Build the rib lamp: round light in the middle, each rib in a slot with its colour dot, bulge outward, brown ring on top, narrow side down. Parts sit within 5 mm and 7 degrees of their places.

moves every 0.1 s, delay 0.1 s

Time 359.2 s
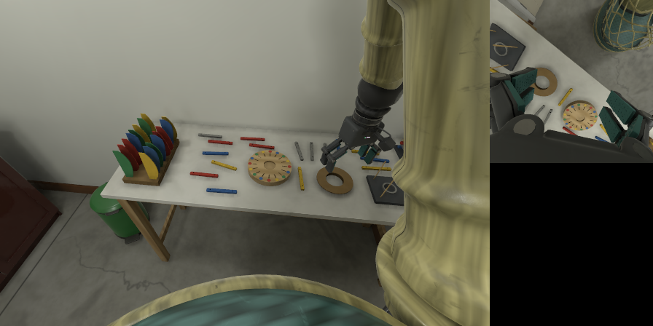C547 R569619361500600501404500473112e521465307

hold
B500500505
B500500518
R499500500 B500500535
R497500501 B500500550
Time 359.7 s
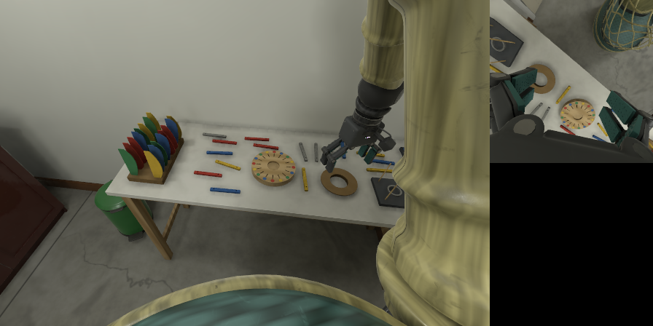C547 R569619361500600501404500473112e522465307

B500500560
B500500565
B500500565
B500500558
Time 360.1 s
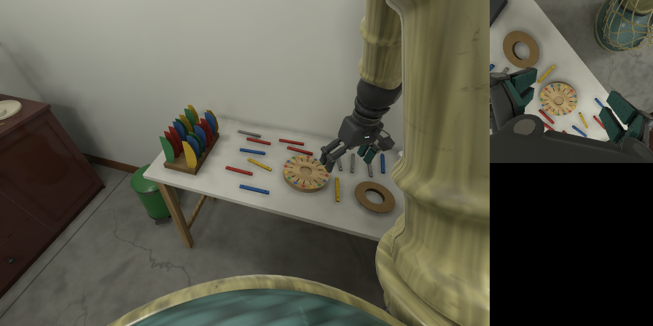C547 R569619361500600501404500473112e523465307

B500500547
B500500532
B501500515
R502499499 B506500503
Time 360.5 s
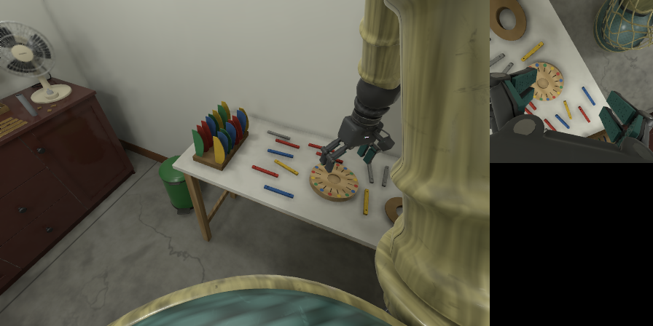C547 R569619361501600501404501473112e521465307

R502500499 B518500499
B532500498
B543500499
B552500499
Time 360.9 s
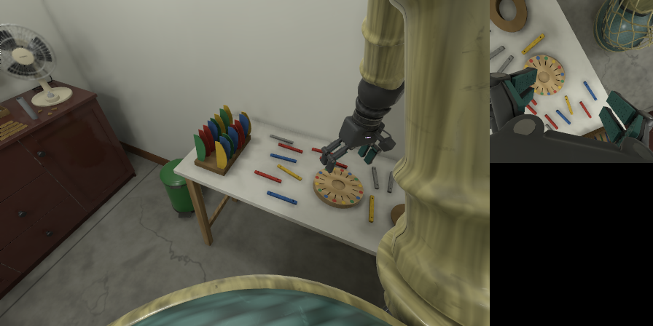C547 R569619361500600501404500473112e521465307

B558500499
B560500499
B559500500
B554500500
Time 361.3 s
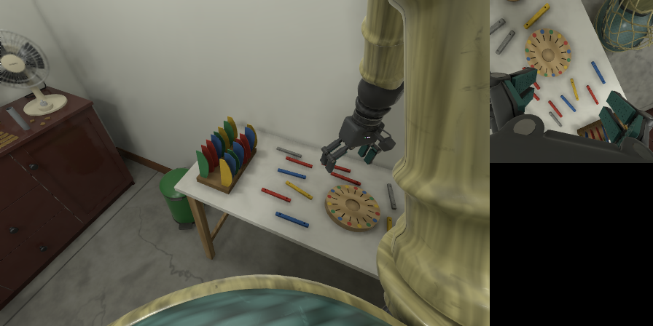C547 R569619361500600501404500473112e521465307

B546500500
B535500500
B523500500
B510500499
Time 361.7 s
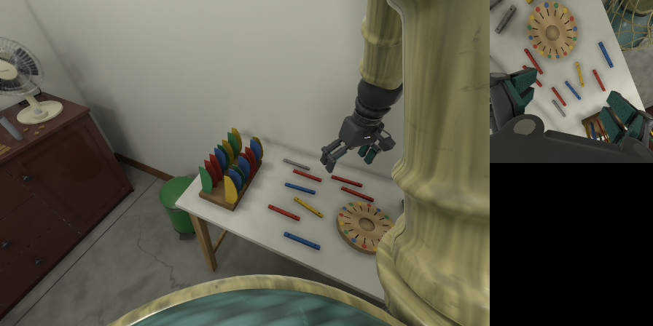C547 R569619361500600500404500473112e521465307

B501500492
B499500480
B500500467
R501501501 B500500455
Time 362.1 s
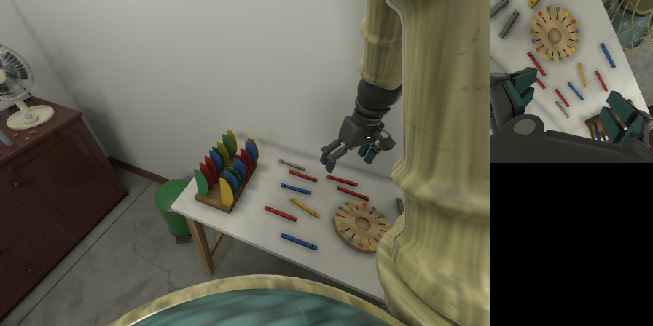C547 R569619361500600501404501473112e520465308

R501500500 B499500445
R502499498 B499500436
B500500430
B500500426
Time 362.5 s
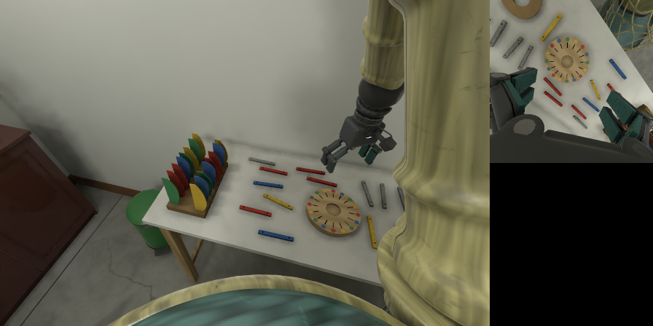C547 R570619361500600501404500473112e521465308

B500500425
B500500426
B500500431
B500500437
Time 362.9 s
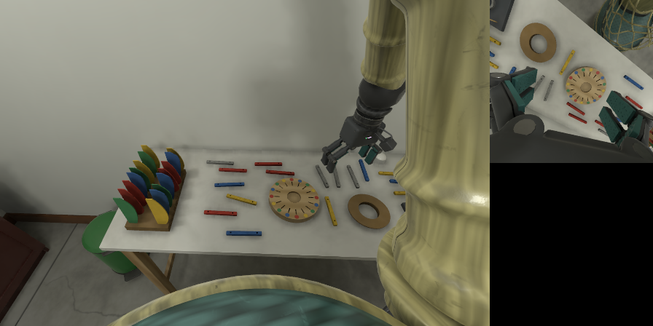C547 R570619361500600501404500473112e519465308

B500500445
B500500455
R499499500 B500500468
R498499500 B500500481
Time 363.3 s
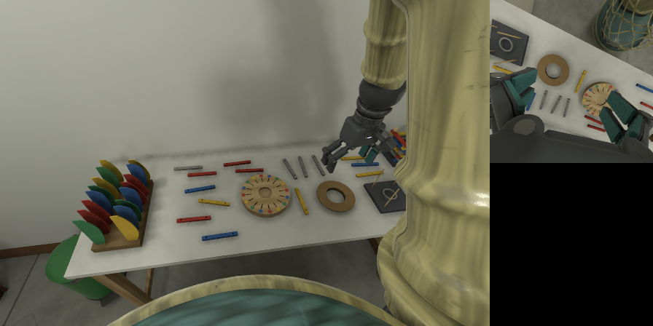C547 R569619361500600501404500473112e521465307

hold
R498500501
hold
hold
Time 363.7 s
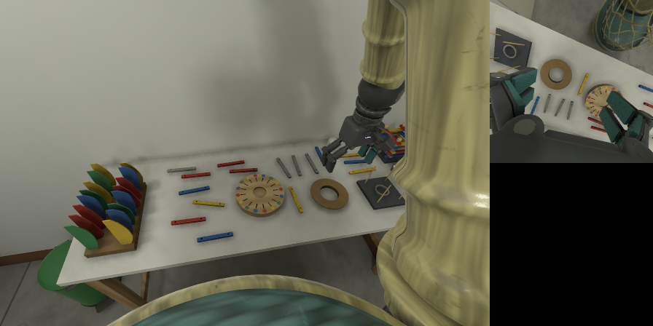C547 R569619361500600501404500473112e521465307

hold
R501501502500500500460
R502502506500500500460
R504504511500500500460
R506506516501501500475
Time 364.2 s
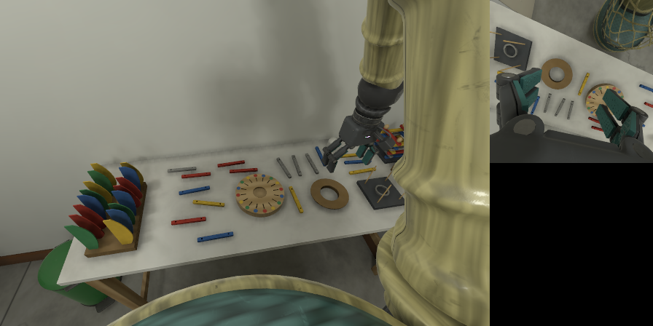C547 R570619362500600501404500473092e522465309

R509508523
R512510529501501500500
R514513536501501500500e513516530
R516516541502502500500e514520533
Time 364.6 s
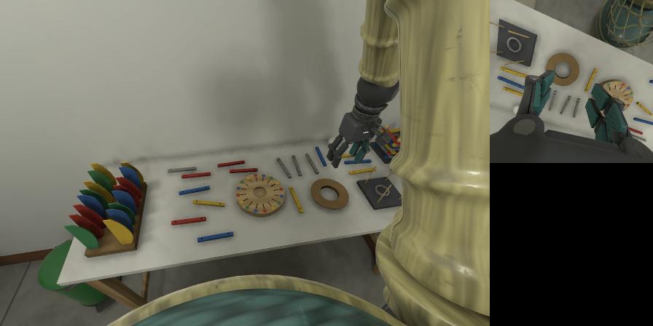C547 R573623372500600502403500474067e526469317

R519518547e517523536
R522519552502502500500e520527538
R524521559503502501500e520532540
R525523563503502501500e521537541
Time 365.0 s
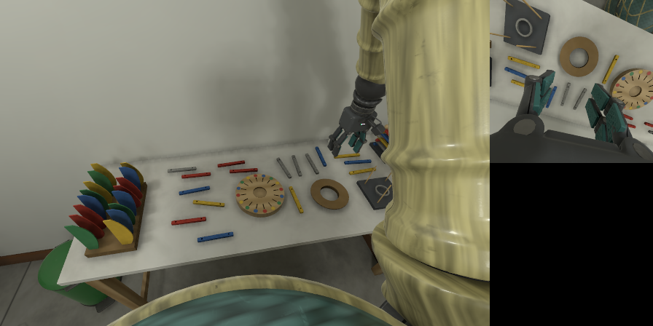C547 R582632396499600504403500477067e535484338

R525523563503502500500
R524522560503502500500
R522520555503502500500
R520518550503502500500e514536527
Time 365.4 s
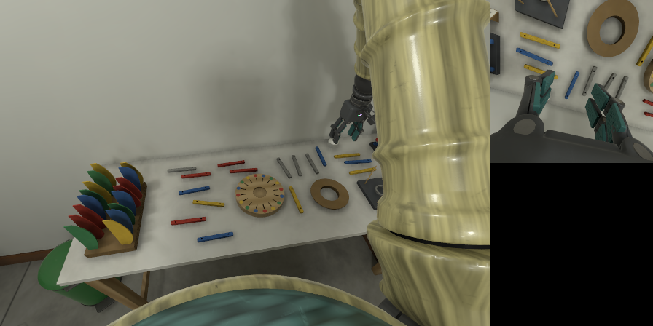C547 R593642423498600506402499480067e543501353

R517515544
R514513538503501499500
R512511530
R510511524502501500500
